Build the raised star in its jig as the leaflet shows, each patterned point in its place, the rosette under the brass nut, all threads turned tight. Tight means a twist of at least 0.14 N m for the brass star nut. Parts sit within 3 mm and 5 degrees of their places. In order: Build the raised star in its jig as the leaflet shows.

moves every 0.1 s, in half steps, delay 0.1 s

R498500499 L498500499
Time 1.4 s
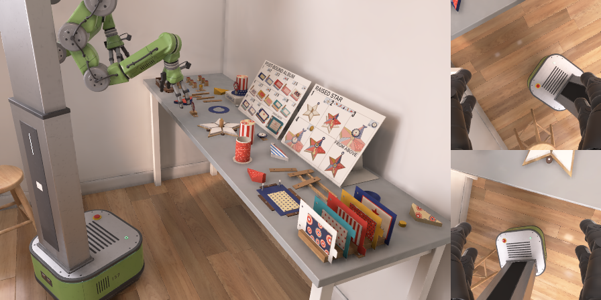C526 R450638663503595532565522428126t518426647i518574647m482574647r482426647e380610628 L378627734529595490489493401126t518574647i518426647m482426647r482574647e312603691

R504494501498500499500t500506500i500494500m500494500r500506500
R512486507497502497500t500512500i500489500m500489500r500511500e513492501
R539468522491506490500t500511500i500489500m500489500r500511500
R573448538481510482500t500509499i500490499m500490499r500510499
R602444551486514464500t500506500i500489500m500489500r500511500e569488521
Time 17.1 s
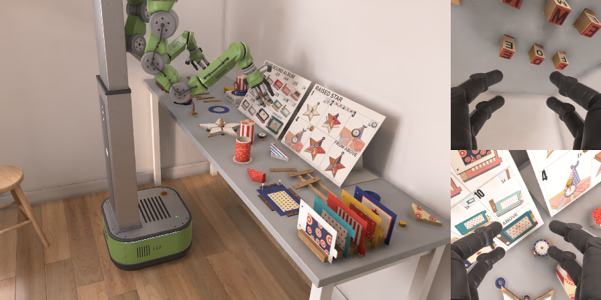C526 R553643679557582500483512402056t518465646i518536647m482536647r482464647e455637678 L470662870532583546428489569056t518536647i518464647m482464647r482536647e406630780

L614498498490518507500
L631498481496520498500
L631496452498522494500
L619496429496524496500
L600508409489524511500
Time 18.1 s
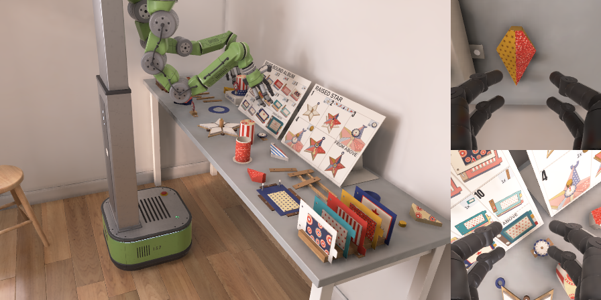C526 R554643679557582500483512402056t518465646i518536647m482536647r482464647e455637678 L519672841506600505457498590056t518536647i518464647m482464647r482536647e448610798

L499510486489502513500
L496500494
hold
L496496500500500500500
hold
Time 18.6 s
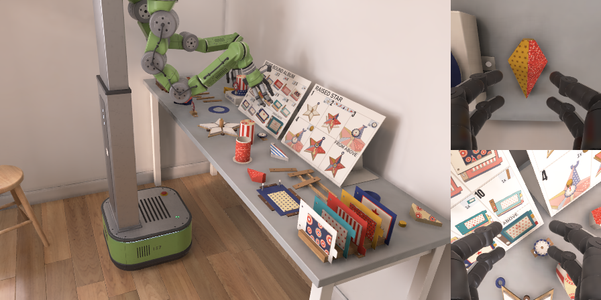C526 R553643679557582500483512402056t518465646i518536647m482536647r482464647e455637678 L518674839500600500458500591056t518536647i518464647m482464647r482536647e452607800

L500500500
L500504500
L500508502
L500516504
L500524504
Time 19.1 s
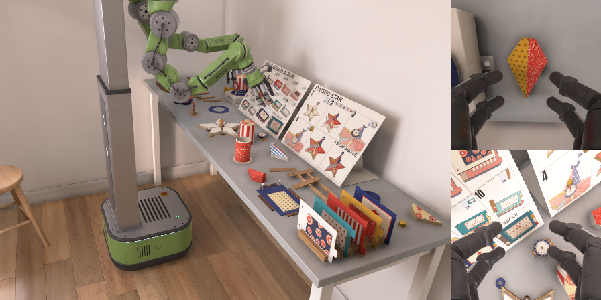C526 R553643679557582500483512402056t518465646i518536647m482536647r482464647e455637678 L519675840500600500458500591056t518536647i518464647m482464647r482536647e452607800

L500530502
L500534500
L500530500
L498524500
L496514500
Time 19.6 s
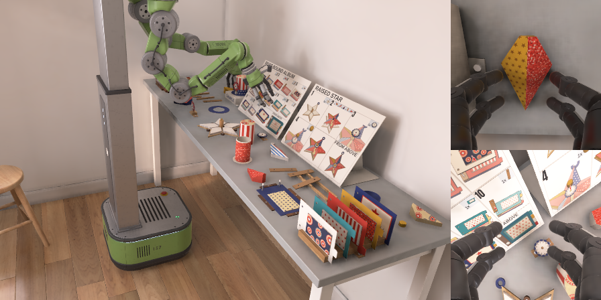C526 R553643679557582500483512402056t518465646i518536647m482536647r482464647e455637678 L519684840499600500458500591056t518536647i518464647m482464647r482536647e454609801

L498506500
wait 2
L498498498
hold
Lt500495500i500505500m500505500r500495500
hold
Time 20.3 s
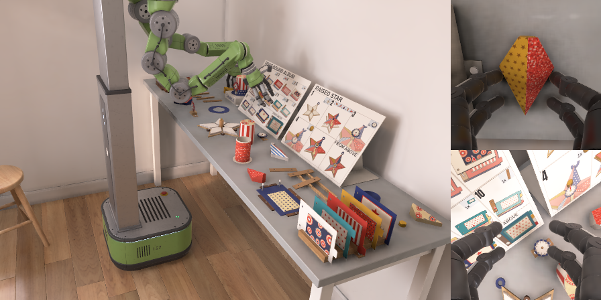C526 R553643679557582500483512402056t518465646i518536647m482536647r482464647e455637678 L519685840500600500458500591056t518536647i518464647m482464647r482536647e454610801

Lt500495500i500505500m500505500r500495500
Lt500495500i500505500m500505500r500495500
Lt500499500i500501500m500505500r500495500
Lm500505500r500495500
Lm500505500r500495500
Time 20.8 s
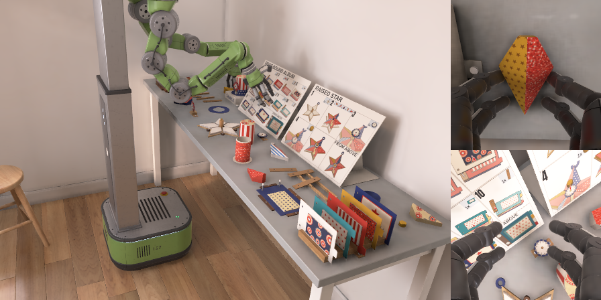C526 R553643679557582500483512402056t518465646i518536647m482536647r482464647e455637678 L519685840500600500458500591048t518531647i518467647m482472647r482528647e454609801

Lm500505500r500495500
Lm500505500r500495500
Lm500505500r500495500
Lm500505500r500495500
Lm500505500r500495500
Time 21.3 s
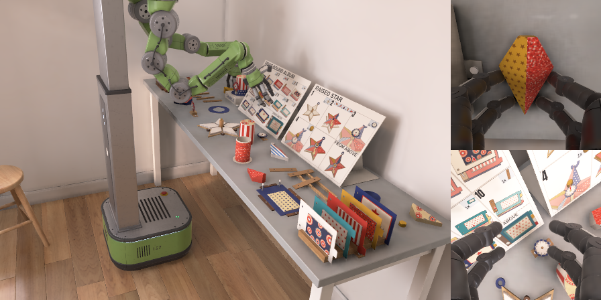C526 R553643679557582500483512402056t518465646i518536647m482536647r482464647e455637678 L519685840500600500458500591049t518532647i518467647m482479647r482521647e454609801

Li500501500m500505500r500495500
Lm500505500r500495500
Lm500506500r500494500
Lm500501500r500494500
Lt500495499i500507499m500506498r500495498
Lt500491498i500513497m500511495r500490495
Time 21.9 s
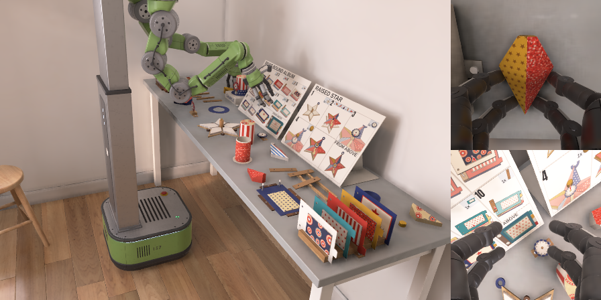C526 R553643679557582500483512402056t518465646i518536647m482536647r482464647e455637678 L519685840500600500458500591049t518532647i518467647m482484648r482515648e454609801

Lt500488497i500518496m500517493r500485493
Li500516496r500485493
Lm500515494
L498494500
L498488500
L498482498r500486494
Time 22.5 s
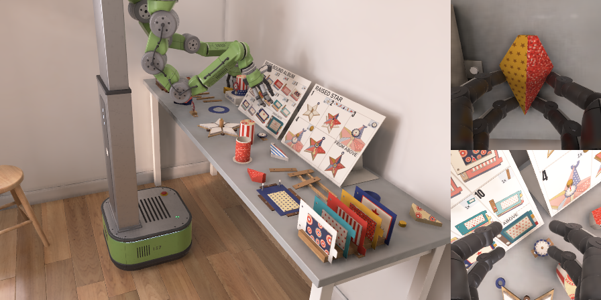C526 R553643679557582500483512402056t518465646i518536647m482536647r482464647e455637678 L519685840500600500458500591044t518530646i518470647m482486646r482514646e454609801

L498476498
Re502502500 L498470498e502482502
L496466500
L496468500
L498474498
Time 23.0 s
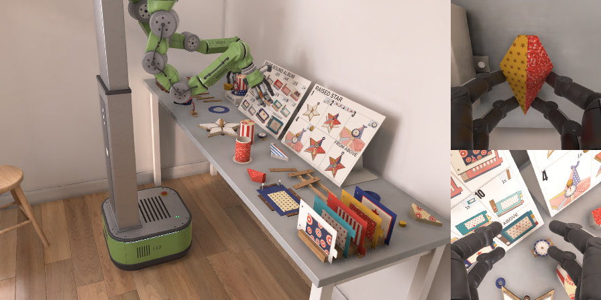C526 R553643679557582500483512402056t518465646i518536647m482536647r482464647e455637678 L519678840500600500458500591044t518530646i518470647m482486646r482514646e453607801

L498482498
hold
L498496500
hold
hold
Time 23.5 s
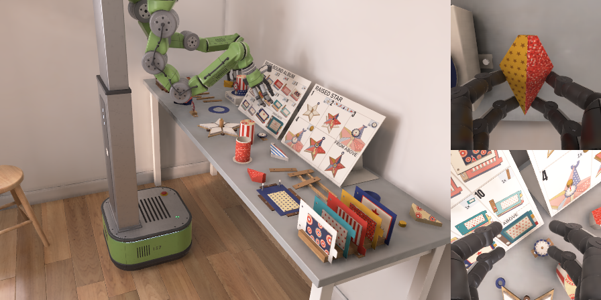C526 R553643679557582500483512402056t518465646i518536647m482536647r482464647e455637678 L519675840500600500458500591044t518530646i518470647m482486646r482514646e453606801

hold
hold
hold
L496498498
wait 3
L498490502503498492500
L500480504511494481500
